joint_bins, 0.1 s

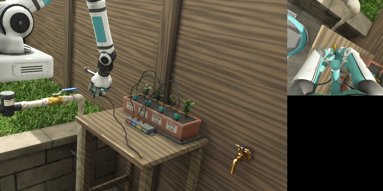R joints -9 48 112 66 24 -29, 542 170 944, 10 39 -91, 91 -40 -8, 14, tips 0 -16 148, 15 -5 148, 6 4 143, 13 -17 93, -5 -5 143. Torso joints 865. Camera -270 -1042 1432, 65 69 -31, 75 -66 10

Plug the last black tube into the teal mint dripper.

128 125 128 119 122 127 25 128 128 128 128 128 128 128 128 128 128 128 128 128 128 128 128
